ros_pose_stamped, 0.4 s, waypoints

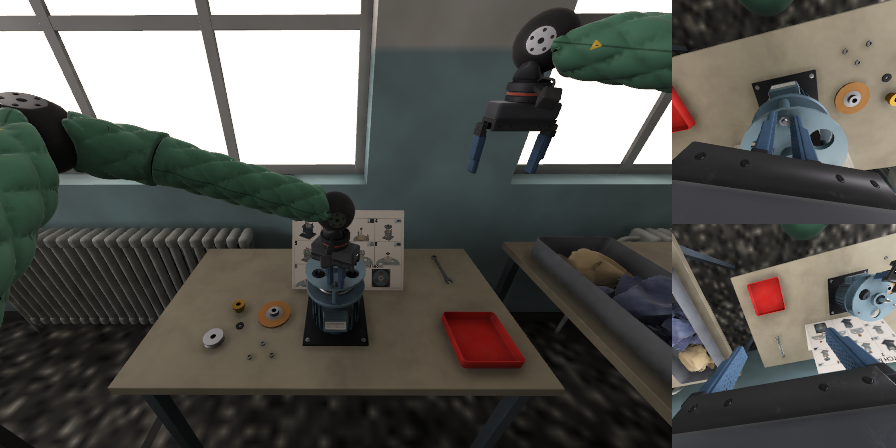R 663 -345 541, 0 0 -100, 0 100 0, 110. L 648 -1 238, 0 0 -100, 43 90 0, 20. Base. Head 0 30. Camera 154 -3 705, 86 0 -51, 0 -100 0
right_pose: {position: {x: 0.6629, y: -0.3451, z: 0.5410}, orientation: {x: 0.000, y: -1.000, z: 0.000, w: 0.001}}
right_gripper: {position: 0.1100}
left_pose: {position: {x: 0.6477, y: -0.0013, z: 0.2383}, orientation: {x: 0.219, y: 0.976, z: -0.002, w: 0.002}}
left_gripper: {position: 0.0202}
base: {forward: 0.0000, left: 0.0000, turn_left: 0.000}
head: {pan: 0.001, tilt: 0.525}

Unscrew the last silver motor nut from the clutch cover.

right_pose: {position: {x: 0.6631, y: -0.3448, z: 0.5411}, orientation: {x: 0.000, y: -1.000, z: 0.000, w: 0.001}}
left_pose: {position: {x: 0.6482, y: -0.0014, z: 0.2385}, orientation: {x: 0.616, y: 0.788, z: -0.002, w: 0.000}}
head: {pan: -0.002, tilt: 0.526}
